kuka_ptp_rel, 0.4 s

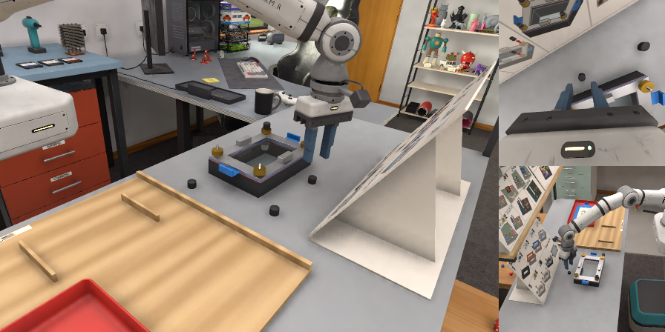R joints -31 66 48 0 66 59, 689 378 69, -1 0 -100, -47 -88 0, 34. Torso joints 569. Base. Camera 881 -238 369, -44 77 -47, 85 52 6

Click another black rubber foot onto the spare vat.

PTP_REL {A1 0.00, A2 1.69, A3 -0.29, A4 -0.25, A5 -1.43, A6 -0.22}
